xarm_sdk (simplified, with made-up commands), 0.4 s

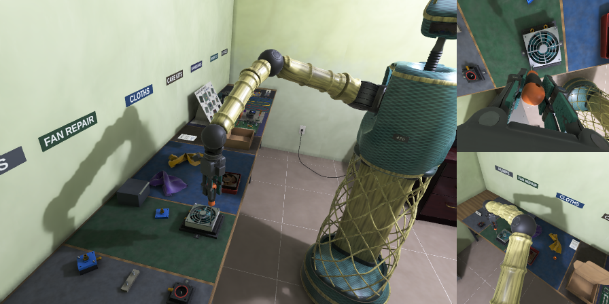R 873 -514 238, 0 0 -100, -99 12 0, 31. Base. Camera 1503 0 858, -71 -51 -48, -61 79 6
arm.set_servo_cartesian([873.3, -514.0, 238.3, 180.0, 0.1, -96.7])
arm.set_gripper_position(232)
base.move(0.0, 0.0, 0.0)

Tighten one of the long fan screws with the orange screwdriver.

arm.set_servo_cartesian([873.4, -515.5, 238.4, 179.9, 0.1, -48.1])
arm.set_gripper_position(0)
base.move(-0.1, 0.0, 0.0)
